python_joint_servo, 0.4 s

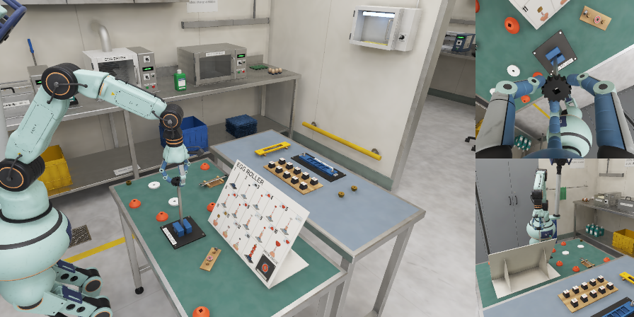R joints 30 22 88 5 62 123, 452 -255 259, 1 -1 -100, -90 -43 -1, 43, tips 0 -26 146, 26 16 146, -29 16 146. Torso joints 262. Base. Camera 78 -1210 902, 49 73 -48, 83 -55 1
arm.servo_j([0.516, 0.382, 1.530, 0.082, 1.090, 2.150])
arm.gripper.move(0.043)
arm.move_thumb(0.000, -0.026, 0.146)
arm.move_index(0.026, 0.016, 0.146)
arm.move_middle(-0.029, 0.016, 0.146)
torso.move(0.262)
base.move(0.000, 0.000, 0.000)

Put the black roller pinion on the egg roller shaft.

arm.servo_j([0.514, 0.393, 1.542, 0.083, 1.066, 2.150])
arm.gripper.move(0.029)
arm.move_thumb(0.000, -0.017, 0.143)
arm.move_index(0.015, 0.010, 0.142)
arm.move_middle(-0.017, 0.010, 0.143)
